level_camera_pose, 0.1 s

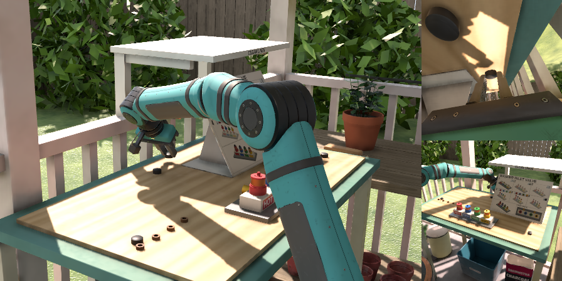R -116 473 1527, 31 75 59, -89 0 46, 23. Base. Camera 517, 1 27 96, 100 -2 0
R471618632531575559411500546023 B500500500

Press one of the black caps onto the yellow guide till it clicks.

R474614621515574565402500522017
